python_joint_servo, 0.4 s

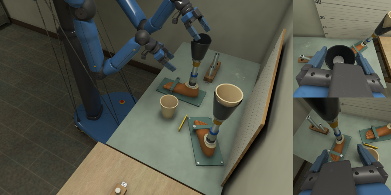R joints -10 -4 141 0 -92 0, 487 -144 288, 70 12 -70, 17 -99 0, 94. L joints -30 39 110 0 -99 0, 621 -98 451, 66 -38 -65, -50 -86 0, 94. Torso joints 637. Base. Camera 491 -1100 1044, -10 67 -74, 99 15 0
right.servo_j([-0.177, -0.066, 2.466, -0.005, -1.610, 0.003])
right.gripper.move(0.094)
left.servo_j([-0.524, 0.683, 1.911, 0.002, -1.725, -0.001])
left.gripper.move(0.094)
torso.move(0.637)
base.move(0.000, 0.000, 0.000)

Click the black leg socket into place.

left.servo_j([-0.525, 0.665, 1.906, 0.002, -1.702, -0.001])
